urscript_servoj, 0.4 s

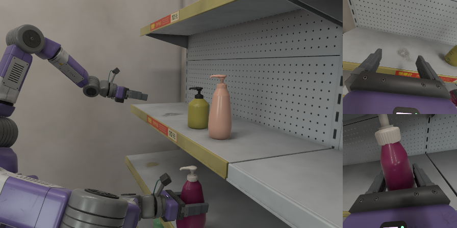R joints 43 80 47 112 -16 -67 113, 615 -110 119, 99 7 -15, 8 -100 0, 68. L joints -23 15 -56 112 126 37 34, 573 380 398, 98 0 -21, 0 -100 0, 94. Torso joints 173. Camera 256 -775 534, 37 91 -18, 93 -37 1
servoj([0.7445, 1.3951, 0.8196, 1.9601, -0.2843, -1.1742, 1.9703]) # right
rq_move(70) # right
servoj([-0.3995, 0.2570, -0.9692, 1.9602, 2.2069, 0.6533, 0.5978]) # left
rq_move(0) # left
set_torso([0.173])

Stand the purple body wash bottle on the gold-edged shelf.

servoj([0.7272, 1.3165, 0.8947, 2.2421, -0.1755, -1.3464, 1.8819]) # right
rq_move(87) # right
servoj([-0.3991, 0.2563, -0.9696, 1.9614, 2.2075, 0.6541, 0.5968]) # left
